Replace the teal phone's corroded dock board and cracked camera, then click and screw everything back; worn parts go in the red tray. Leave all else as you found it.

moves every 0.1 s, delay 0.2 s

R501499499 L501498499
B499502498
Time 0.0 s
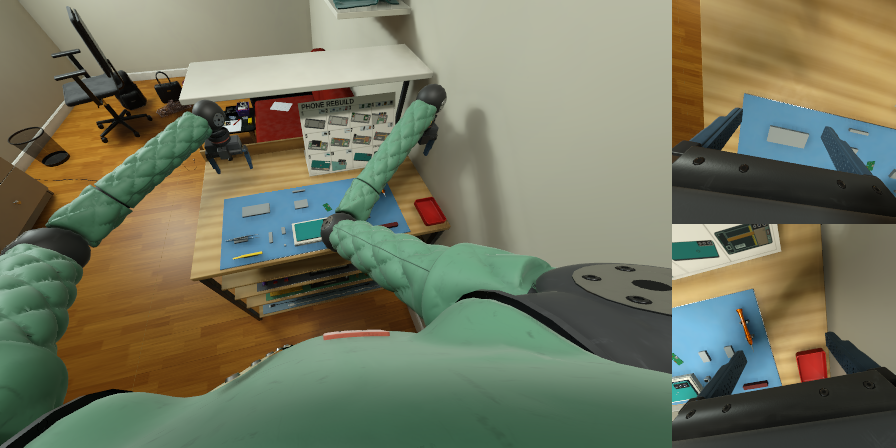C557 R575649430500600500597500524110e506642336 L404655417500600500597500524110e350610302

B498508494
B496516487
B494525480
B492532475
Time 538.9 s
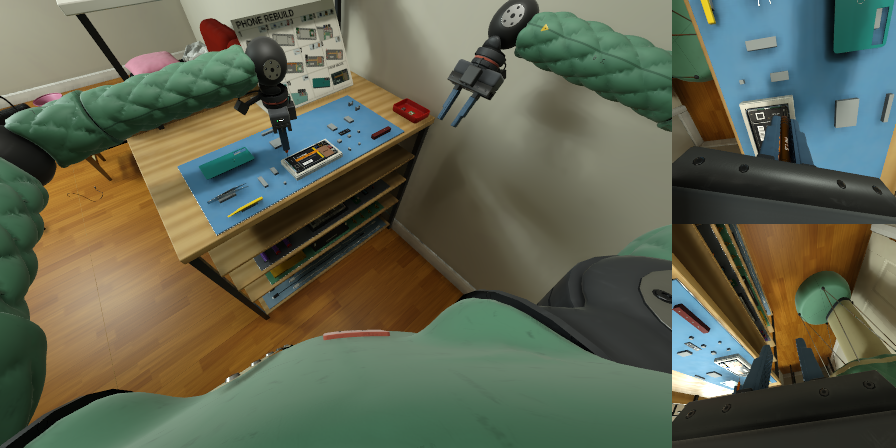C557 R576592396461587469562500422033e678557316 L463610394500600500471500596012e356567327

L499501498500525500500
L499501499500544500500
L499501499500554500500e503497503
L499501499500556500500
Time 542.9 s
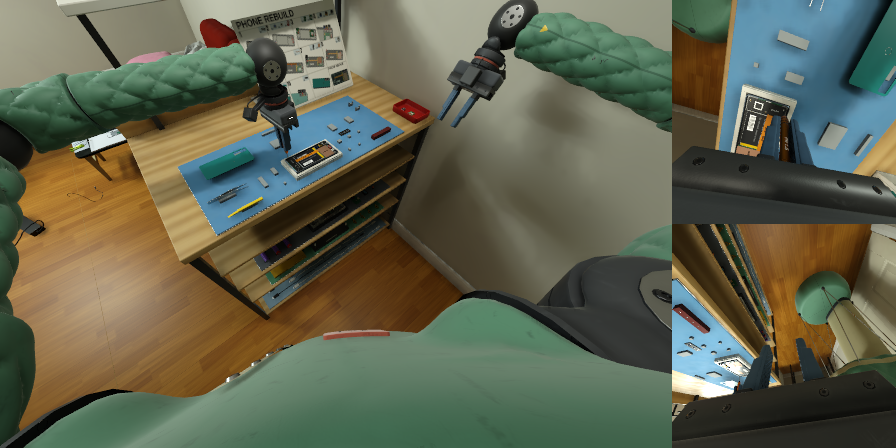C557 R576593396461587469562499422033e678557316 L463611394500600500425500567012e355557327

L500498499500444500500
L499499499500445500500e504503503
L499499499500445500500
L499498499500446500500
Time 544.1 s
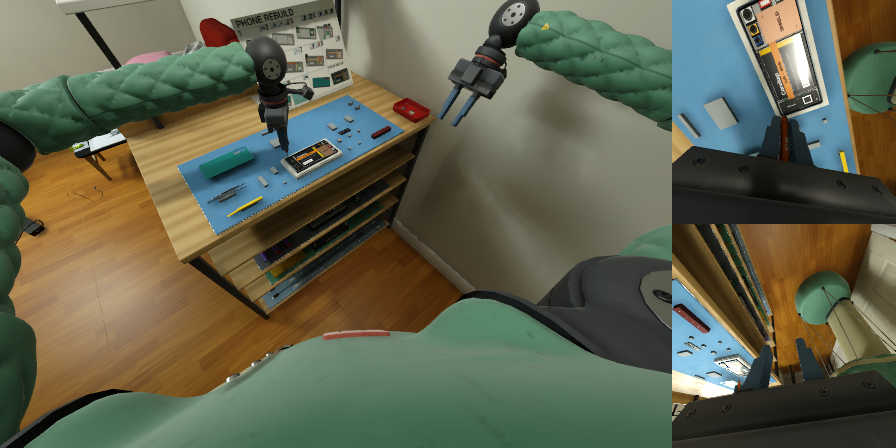C557 R576592396461587469562500422033e678557316 L463610394500600500518500402012e355559328

L499499499500445500500
L500499499500445500500e503506502
L500499498500444500500
L500498499500444500500e504504503
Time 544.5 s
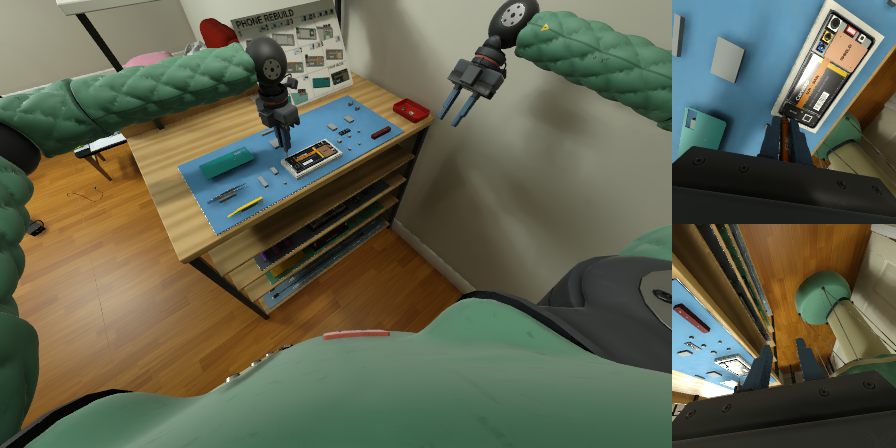C557 R576592396461587469562500422033e678557316 L463610394500600499584500446012e355561327

L500499499500445500500
L499498499500445500500
L499499498500445500500e503504502
L499499499501445500500
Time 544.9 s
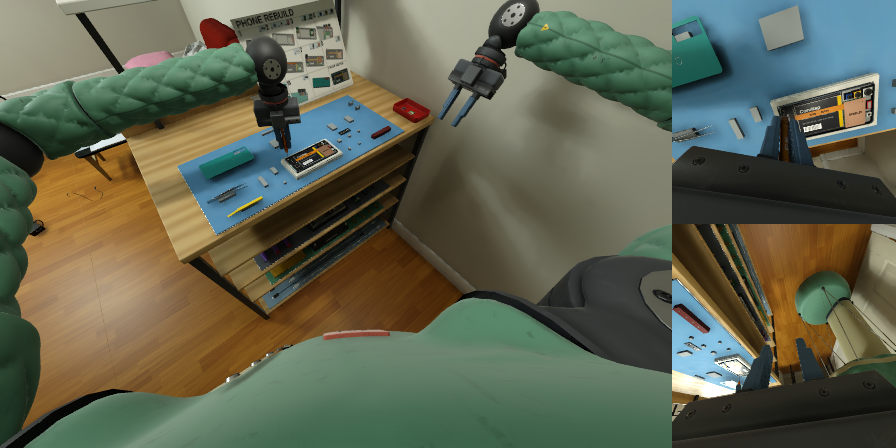C557 R576592396461587469562500422033e678557316 L463610394500600499596500526012e355562328

L500498499501445500500
L500498499500444500500
L499498499500445500500e505506503
L499499499500448500500
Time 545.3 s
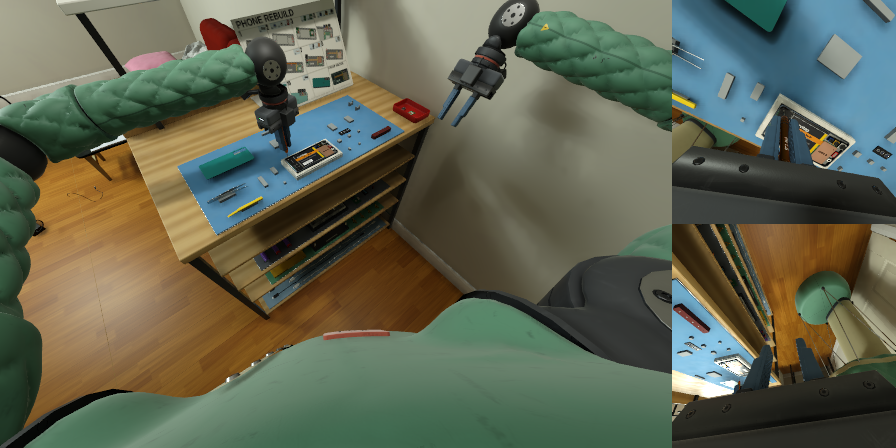C557 R576592396461587469562500422033e678557316 L463610394500600500546500589012e355564327

L499499499500465500500
L499499499500481500500
L500498499500493500500
hold
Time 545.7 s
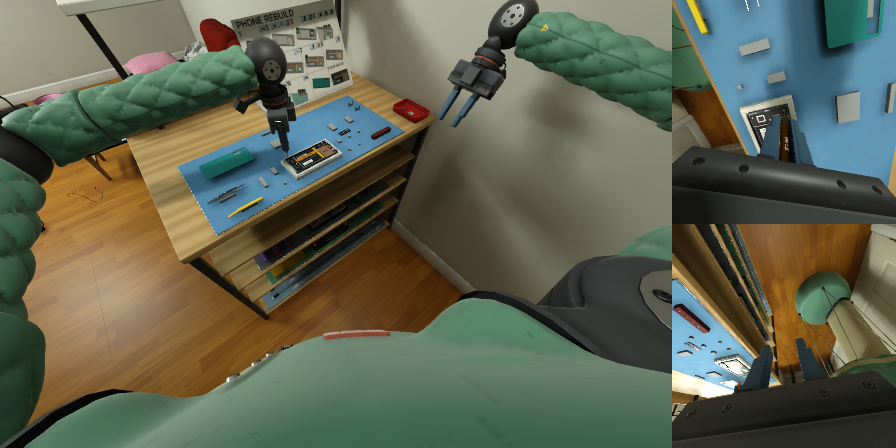C557 R576592396461587469562500422033e678557316 L463611394500600500476500597012e356566327

hold
hold
L499501499500501500500
L499503498500506500500e502499502
L499502498500524500500
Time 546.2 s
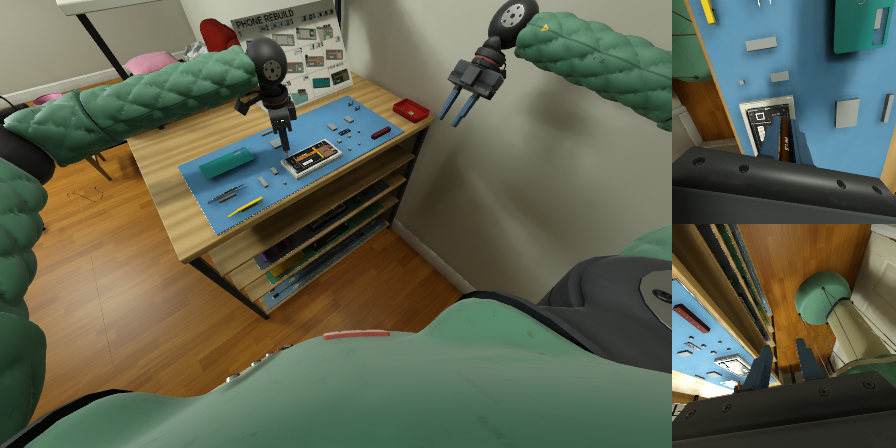C557 R576592396461587469562500422033e678557316 L463611394500600500470500596012e356566327

L499502498500544500500
L499502499500555500500
L499502499500556500500e502498502
L499502499500555500500
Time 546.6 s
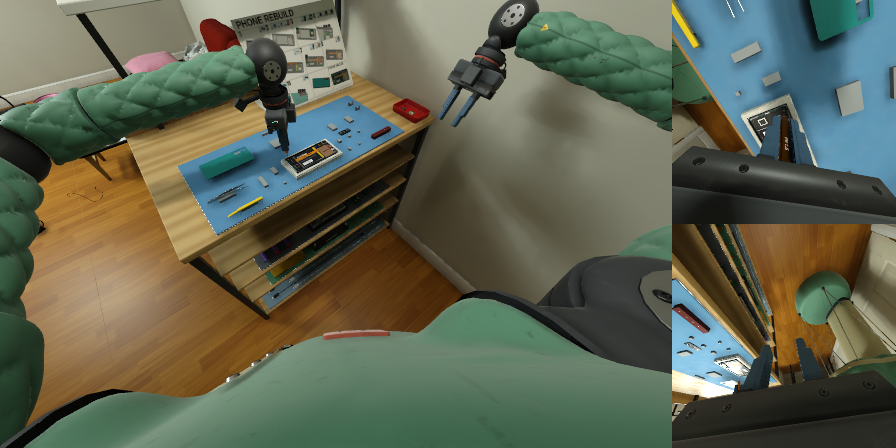C557 R576592396461587469562500422033e678557316 L463611394500600500505500600012e355565327

L499502499500556500500
L499502499500555500500e502499502
L499502499500556500500
L499502499500555500500
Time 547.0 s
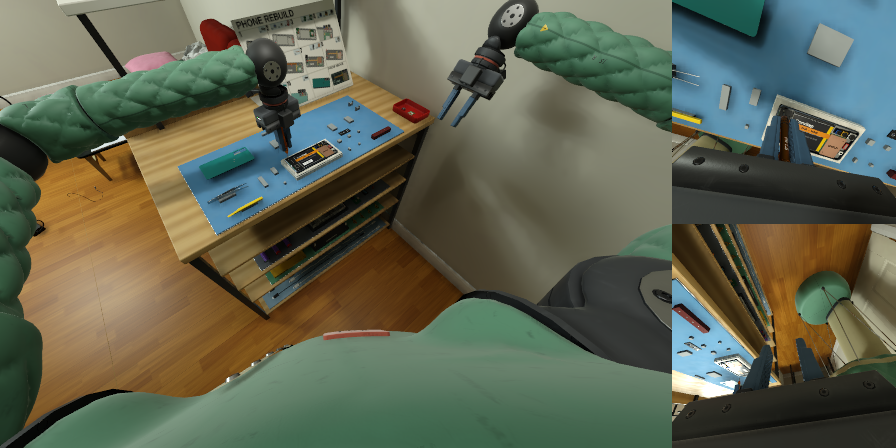C557 R576592396461587469562500422033e678557316 L463611394500600500577500564012e355563328

L499502499501556500500e502498502
L499502499501556499500
L499502499500556500500
L499502499500557500500
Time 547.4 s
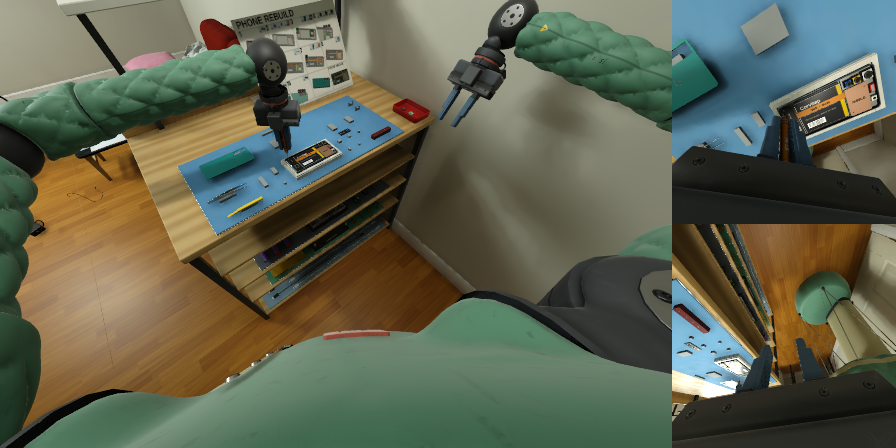C557 R576592396461587469562500422033e678557316 L463611394500600499599500486012e355561328

L499502499501555500500e504500503
L499502499501556500500
L499502499500556500500e502498502
L499502499500556500500
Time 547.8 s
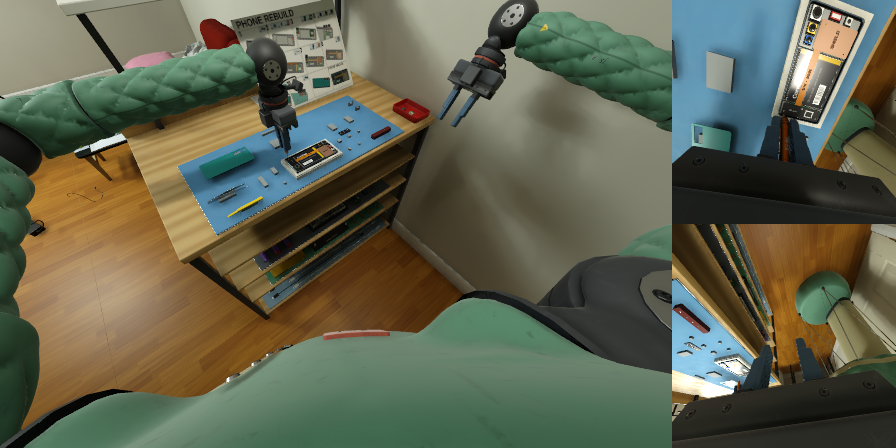C557 R576592396461587469562500422033e678557316 L463611394500600499557499418012e355560328

L499502499500555500500
L499501499501557500500e502499502
L499501499501556499500
L499501499500557499500
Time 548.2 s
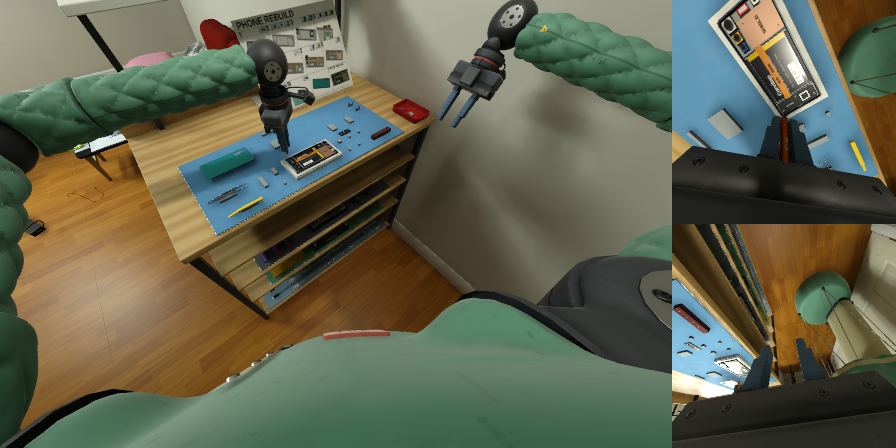C557 R576593396461587469562500422033e678557316 L463611394500600499478499403012e355559328

L499501499500555500500e504501503
L499501499501556500500
L499501499501556500500
L499501499500556500500e502500502
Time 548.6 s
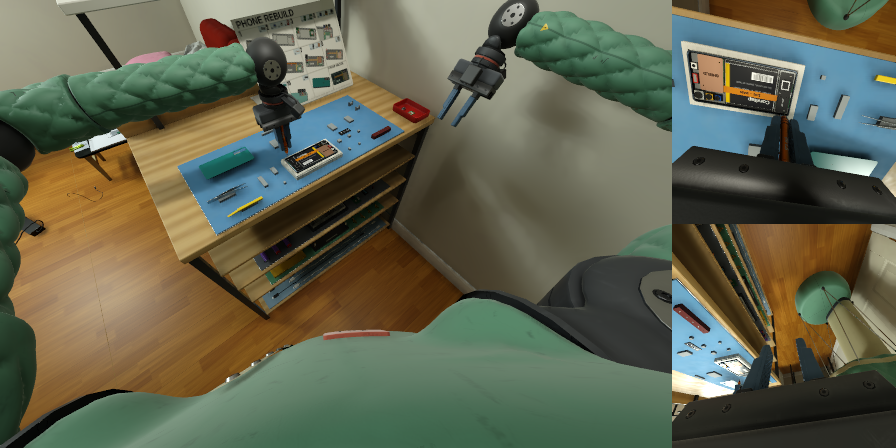C557 R576592396461587469562500422033e678557316 L463611394500600499413499450012e355558328

L499501499500556500500
L499501499500557500500
L499501498501553500500e504501503
L499501498500539500500
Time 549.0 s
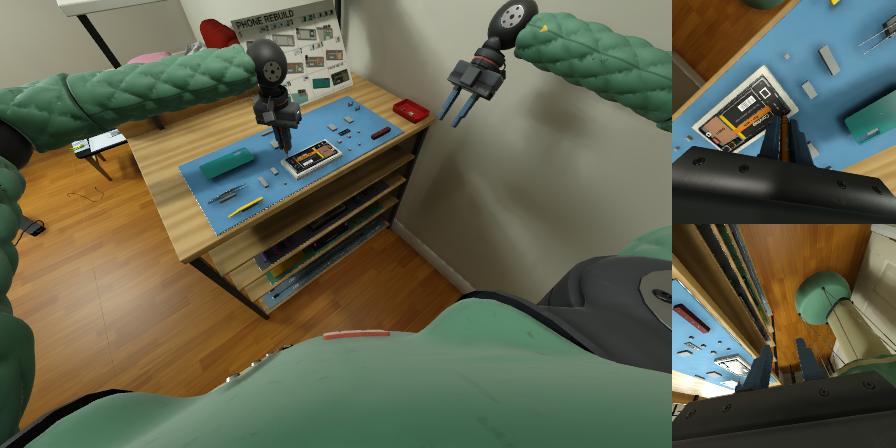C557 R576592396461587469562500422033e678557316 L463611394500600500405500531012e355557328

L499501499500524500500
L499501499500512500500
hold
hold
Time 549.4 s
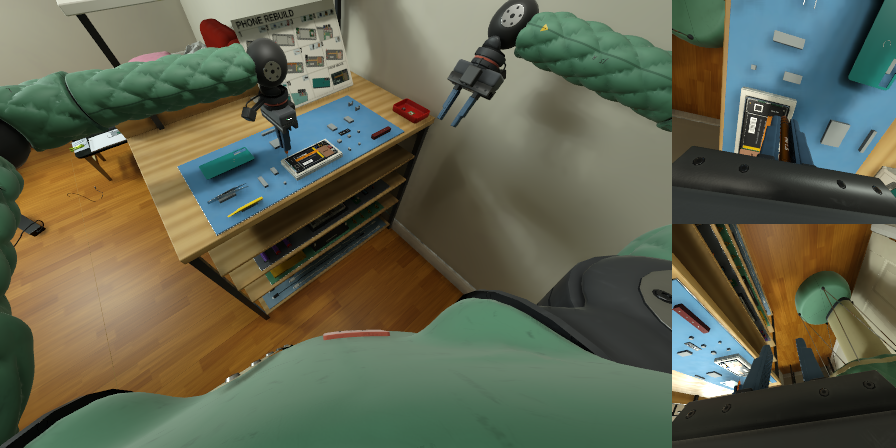C557 R576592396461587469562500422033e678557316 L463611394500600500438500579012e355556328

L499499499500496500500
L499498499500489500500
L499497499500472500500e504501503
L499497498500455500500
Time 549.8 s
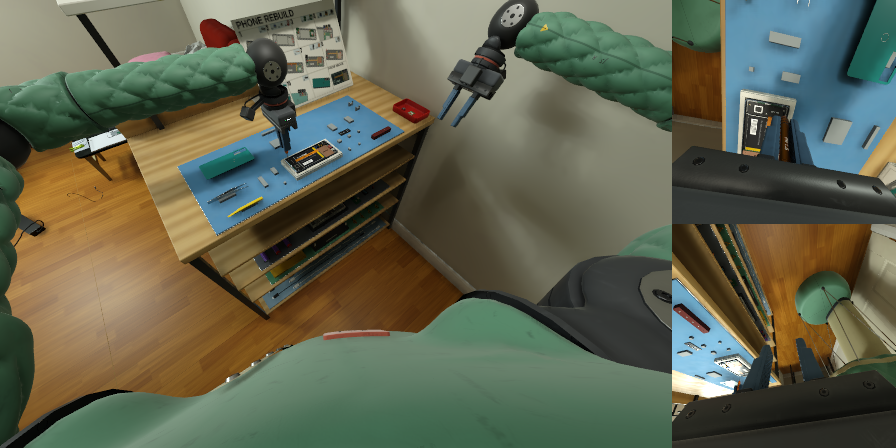C557 R576592396461587469562500422033e678557316 L463611394500600500439500579012e355556328

L499498498500447500500e504503503
L499499499500445500500
L499498499500444501500
L499499499500445501500e505501504
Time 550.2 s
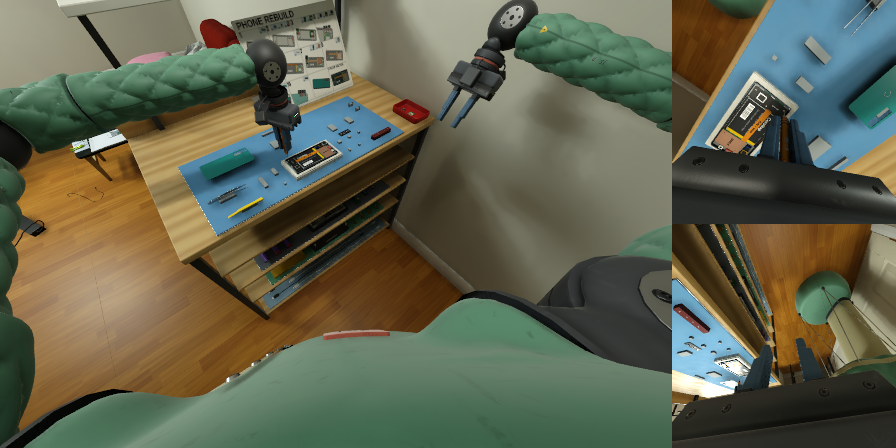C557 R576593396461587469562500422033e678557316 L463611394500600500405500533012e355557327

L500499499500445500500
L500498499500444500500
L499498498500444500500
L499499498500444500500e504502503
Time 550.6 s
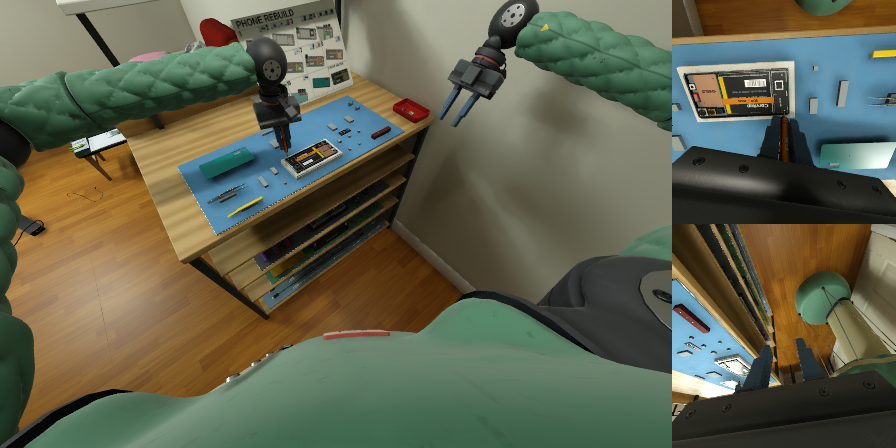C557 R576592396461587469562500422033e678557316 L463611394500600500412500452012e355557327

L499499499500445500500
L500498499500445500500
L500499499500445500500
L499499499500445501500e504504503
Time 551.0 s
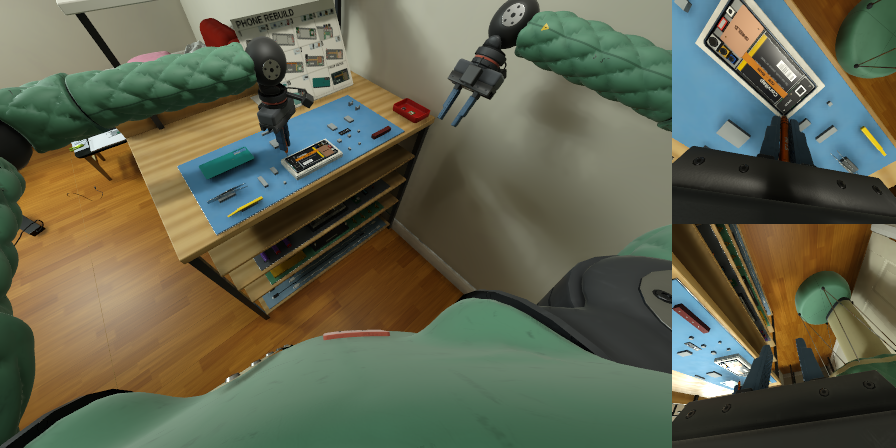C557 R576592396461587469562500422033e678557316 L463610394500600500476500403012e355557327

L499499498500444501500
L500498498500445500500
L500499498500444500500e504505503
L499498499500444500500
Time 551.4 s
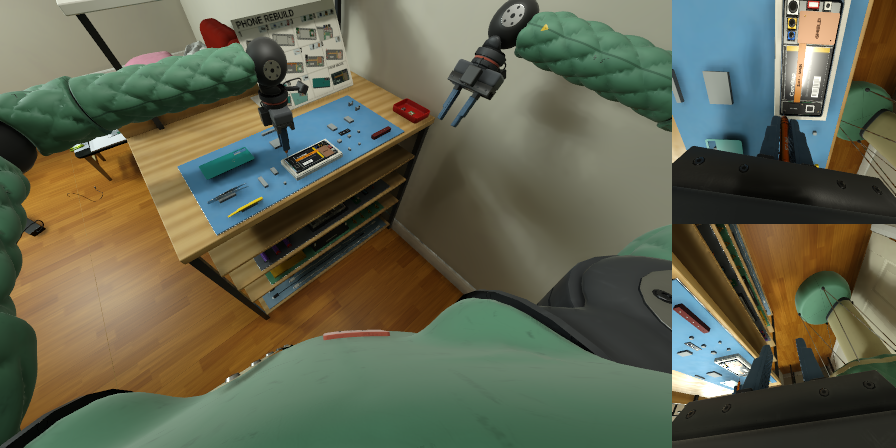C557 R576592396461587469562500422033e678557316 L463611394500600500555500417012e355559327

L499498499500446500500
L500499499500445500500e503506502
L500499499500445500500
L500498499500446500500e504504503
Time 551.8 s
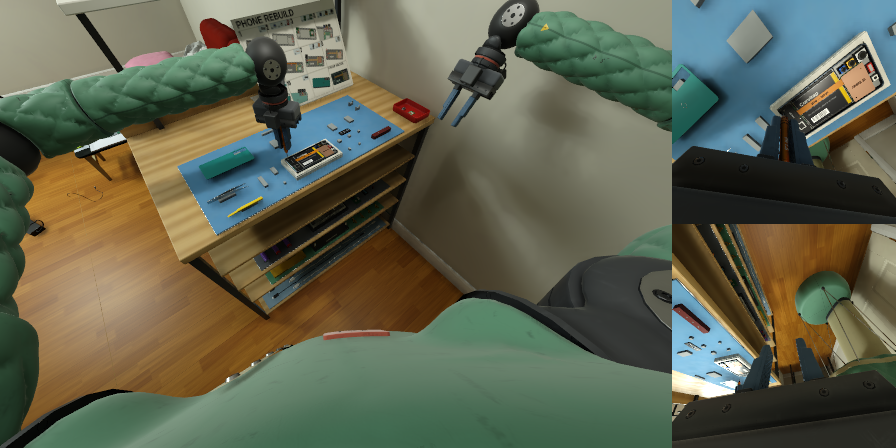C557 R576592396461587469562500422033e678557316 L463610394500600499599500485012e355561327

L500499499500445500500
L499498499501444500500
L499499498501444500500e502505501
L499499499500444500500
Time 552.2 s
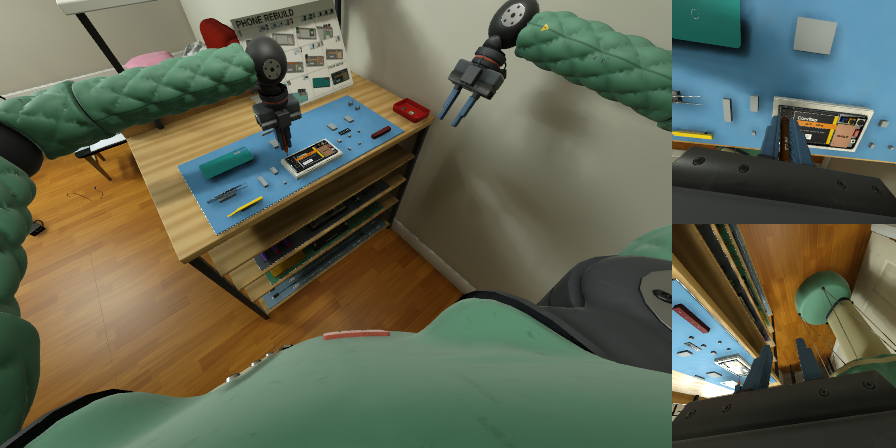C557 R576592396461587469562500422033e678557316 L463610394500600499578500562012e355562328

L500498499500446500500
L500499499500448500500e504504503
L499498499500464500500
L499498499500481500500
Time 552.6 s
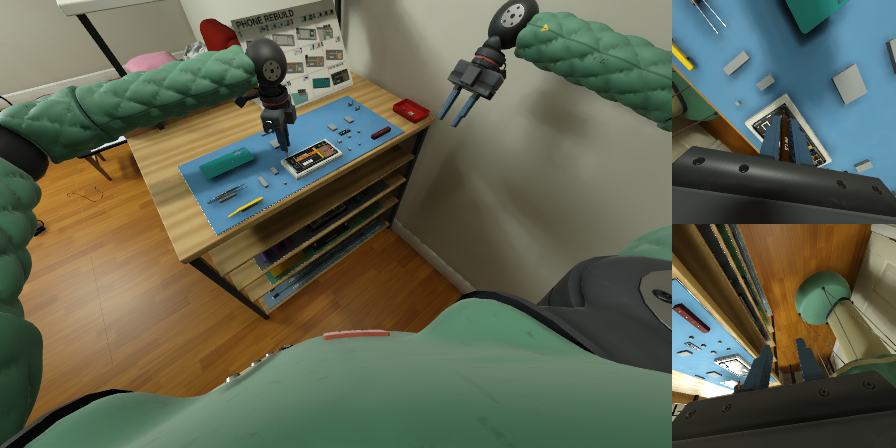C557 R576592396461587469562500422033e678557316 L463611394500600500506500600012e355564327

L499498499500493500500
hold
hold
L500501499500502500500
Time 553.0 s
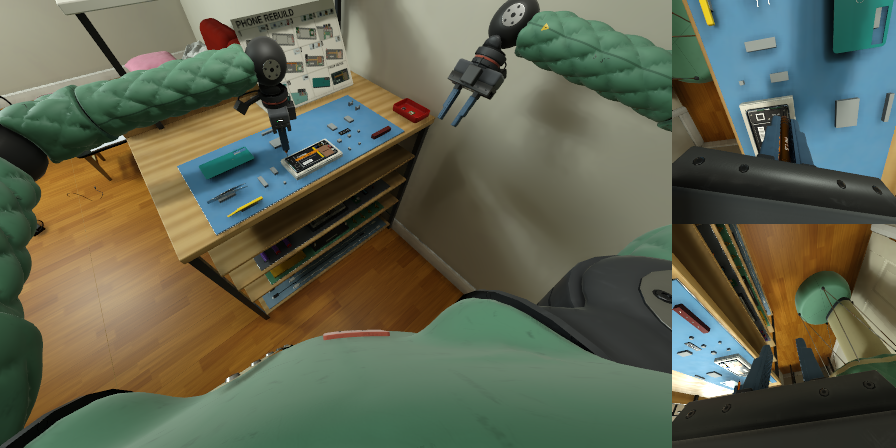C557 R576592396461587469562500422033e678557316 L463610394500600500471500596012e355564327

L500503499500506500500
L500502498501524500500
L499502498501544500500
L499502499500554500500e502498502
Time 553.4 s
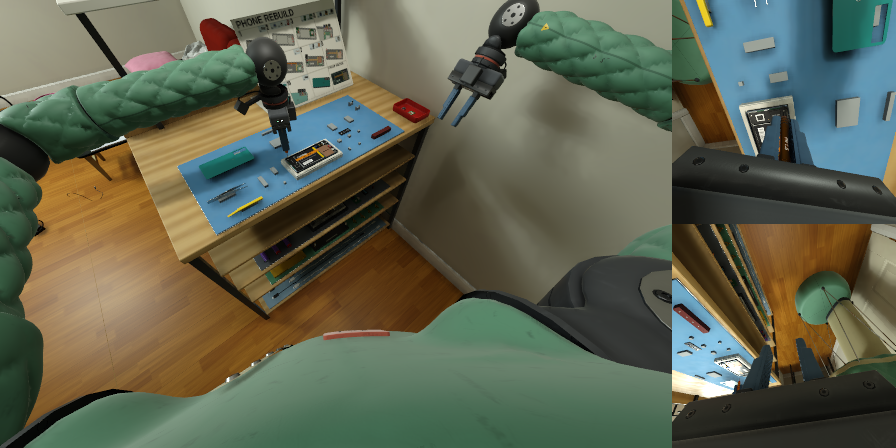C557 R576592396461587469562500422033e678557316 L463611394500600499475500597012e356564328

L499502499499555500500
L499502499499555500500
L499502499500557500500e504501503
L499502499500557499500
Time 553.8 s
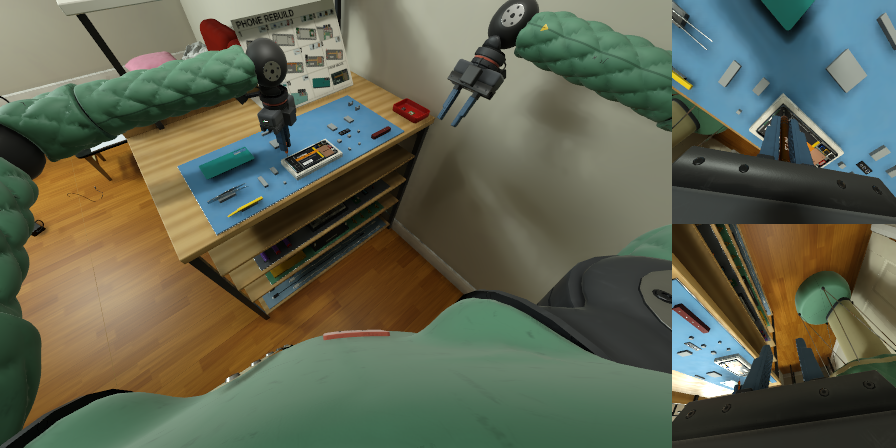C557 R576592396461587469562500422033e678557316 L463611394500600500545500590012e355563328

L499502498500557499500e502497502
L500502498501557500500
L500502499501555500500
L500502499500557500500
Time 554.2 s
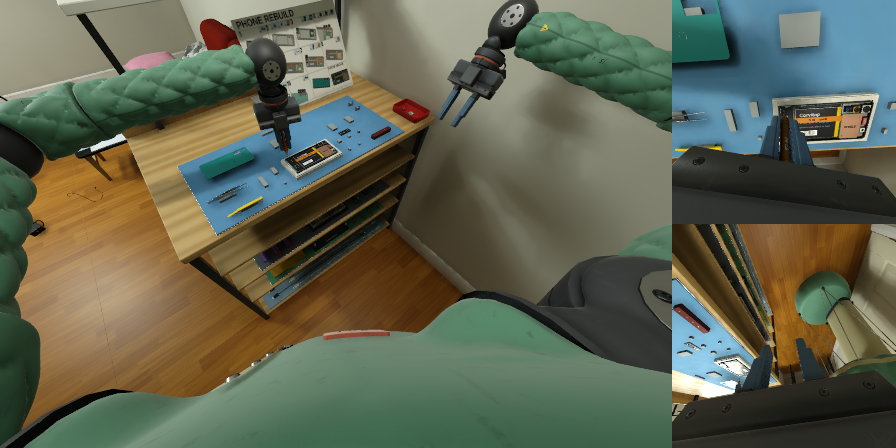C557 R576592396461587469562500422033e678557316 L463611394501600499596500526012e355561328

L499502499500557499500e504499503
L499502499500556499500
L500502499500556500500
L500502498500555500500
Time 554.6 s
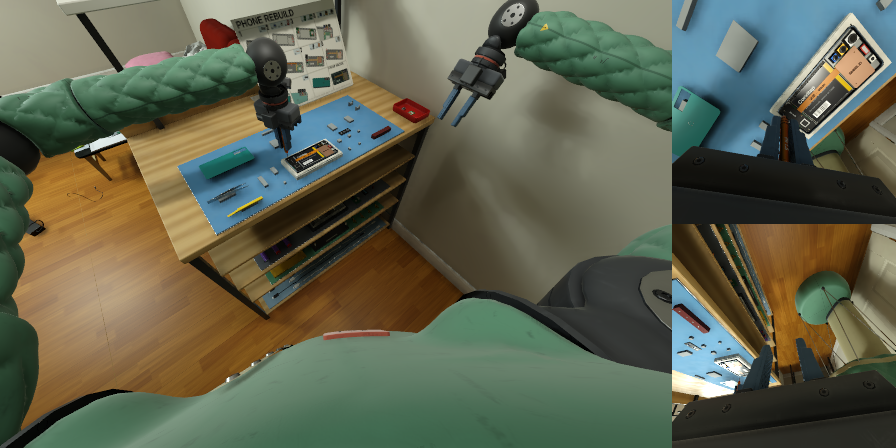C557 R576592396461587469562500422033e678557316 L463611394500600499585500447012e355559328

L500502498500555499500e504499503
L500502498500556499500
L500502498500557499500
L500502498500555499500e504502503
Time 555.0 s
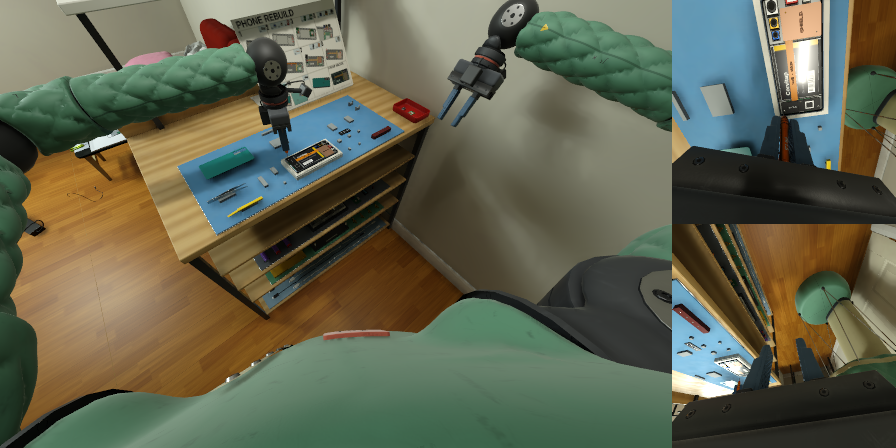C557 R576592396461587469562500422033e678557316 L463611394500600499519499402012e355559328

L500502498500556500500
L500502498500556500500
L500502498500555499500e504500503
L499502498499556499500
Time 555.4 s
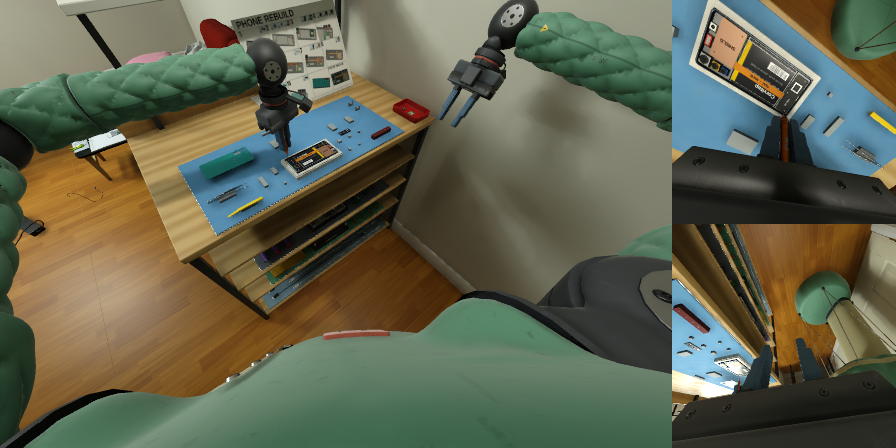C557 R576592396461587469562500422033e678557316 L463611394499600500439500421012e355557328

L499502498500557500500
L499502498500556500500
L499502499500557500500e504502503
L499502499499557500500
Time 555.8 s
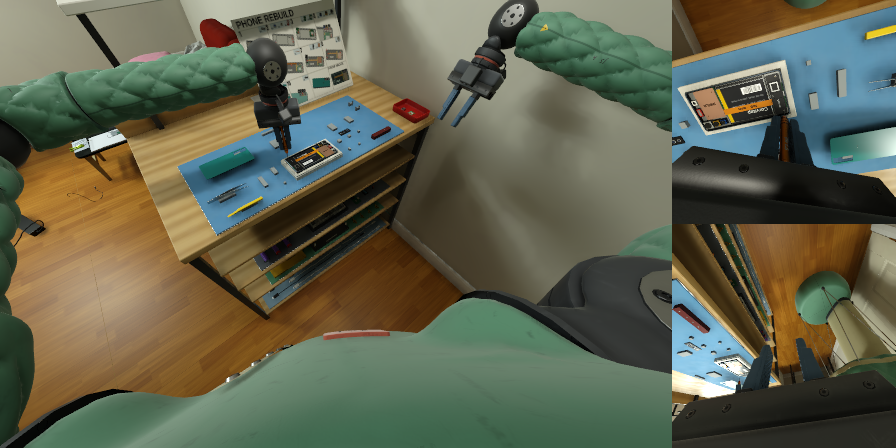C557 R576592396461587469562500422033e678557316 L463611394500600500401500489012e355556328

L499502498500553500500e504501503
L499502498500539500500
L499502498500525500500
L499502499500512500500
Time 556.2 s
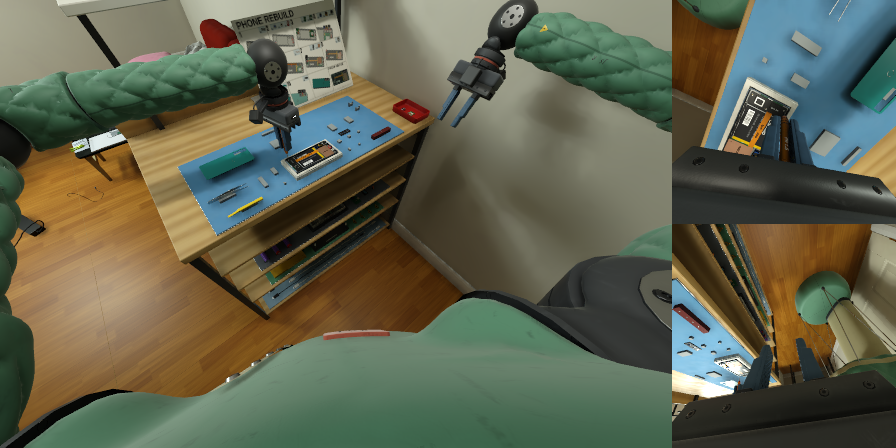C557 R576593396461587469562500422033e678557316 L463611394500600500424500565012e355556328

hold
hold
L499500499500497500500
L499498499500490500500
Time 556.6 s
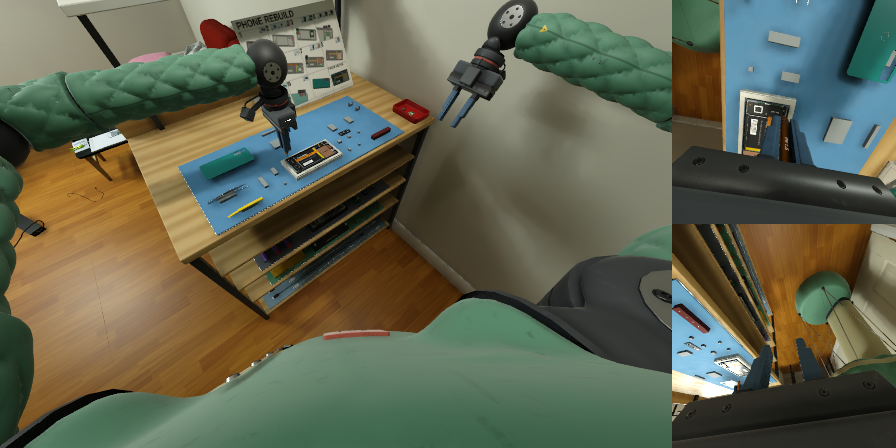C557 R576593396461587469562500422033e678557316 L463611394500600500441500581012e355556328

L499498499500472500500e505500504
L499498498500454500500
L499497498500446500500
L500498499500445500500e504504503
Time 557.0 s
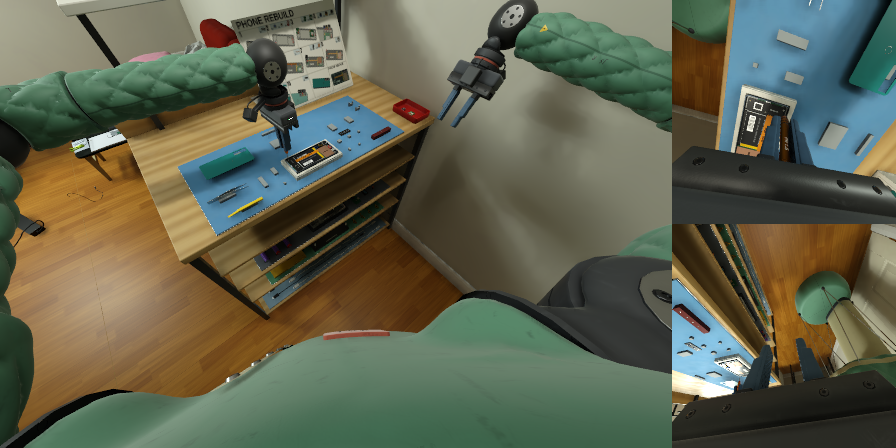C557 R576592396461587469562500422033e678557316 L463611394500600500426500567012e355555328

L499499499500446500500
L499499498500446500500
L499499498500445500500e504503503
L500498499500445500500
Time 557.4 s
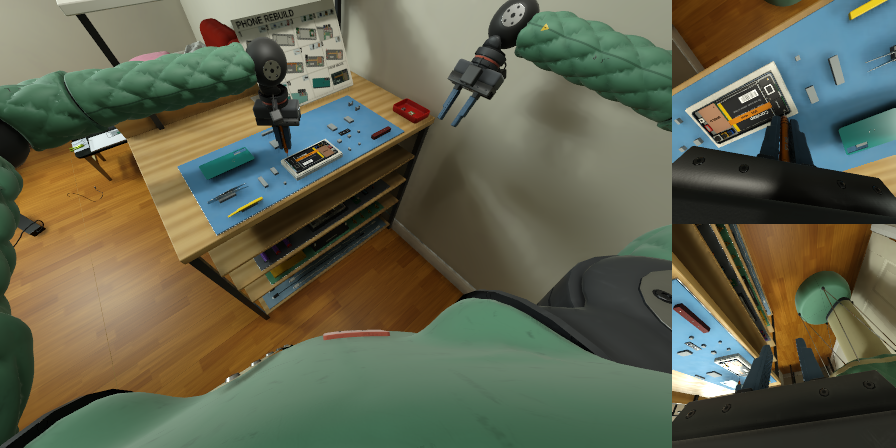C557 R576592396461587469562500422033e678557316 L463611394500600500400500491012e355556327

L500498499500444500500
L499499499500445500500e504505503
L499499499500446500500
L499499499500444500500e504504503
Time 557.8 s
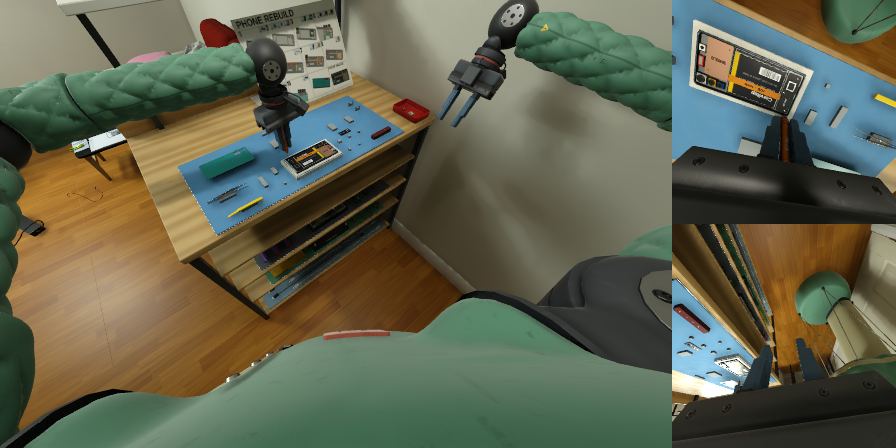C557 R576592396461587469562500422033e678557316 L463611394500600500439500420012e355558327

L499499498500444500500
L500498498500446500500e504504503
L500499499499446500500
L500498499500444500500e505502504
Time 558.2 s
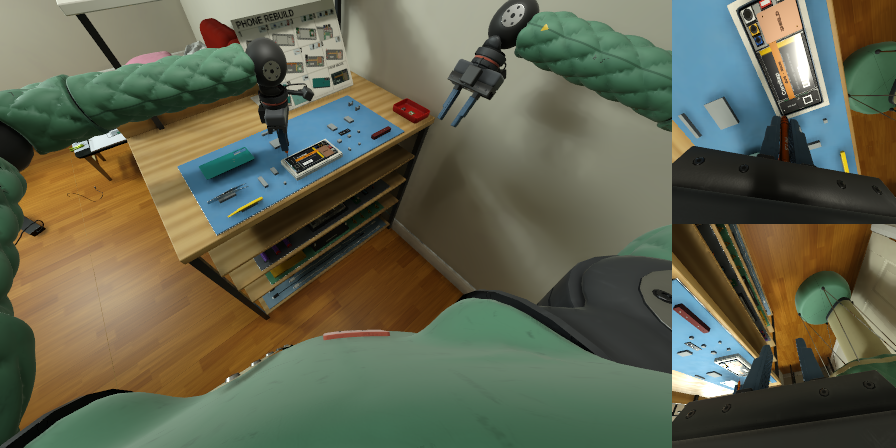C557 R576592396461587469562500422033e678557316 L463611394500600500518500402012e355558327

L499499499500444500500
L499498499500446500500
L499499499500445500500e503506502
L500499498500444500500
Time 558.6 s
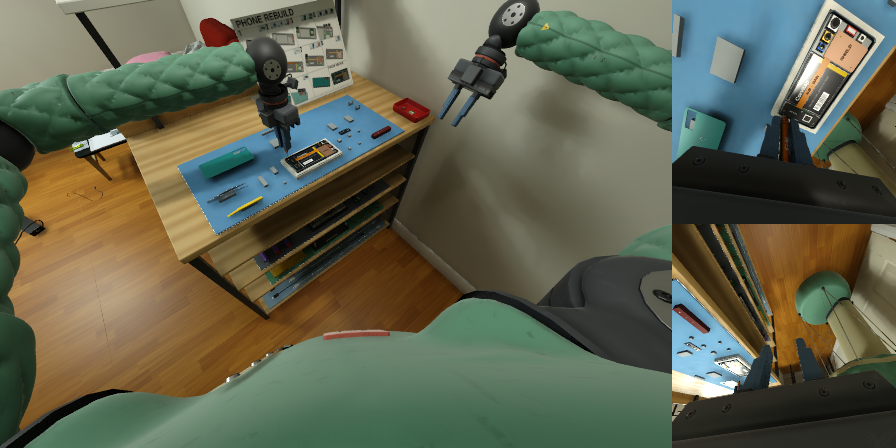C557 R576592396461587469562500422033e678557316 L463610394500600500584500446012e355558327

L500498498500444500500
L500499499500445500500e504505503
L500498499500444500500
L499498499500444500500
